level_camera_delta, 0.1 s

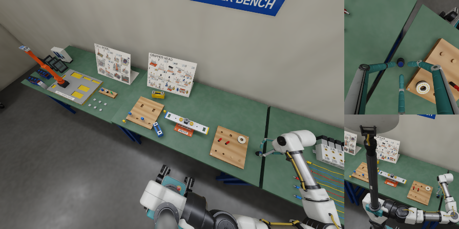R 616 893 187, -1 100 0, -91 -1 41, 41, tips 0 -27 199, 23 13 199, -23 13 199. Base. Camera 971, -1 88 47, 100 1 0

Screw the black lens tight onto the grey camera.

R504512498500497499501t500500500i500500500m500500500 B500500500
